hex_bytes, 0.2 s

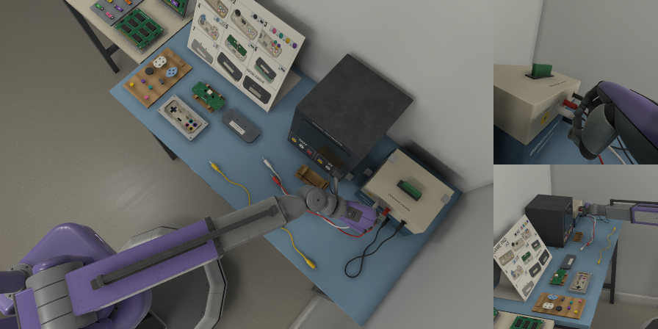R 357 974 156, 57 81 13, 73 -42 -54, 0, tips 16 41 102, 20 52 101, 6 33 79, -9 29 72, -16 30 62. Base. Camera 1056, -2 95 30, 100 2 0

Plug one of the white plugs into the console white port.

82B804813800800800FFF7F37C38437F28308428017F87E18027F77E57F780C7F97FC8017FD
